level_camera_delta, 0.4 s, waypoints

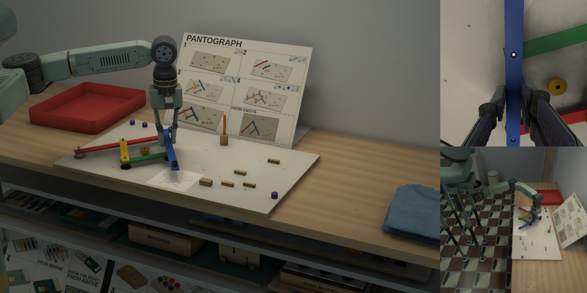R -142 695 1709, 1 100 0, -98 1 -18, 19. Base. Camera 753, 0 39 92, 100 0 0

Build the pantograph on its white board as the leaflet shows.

R500509500500500500491
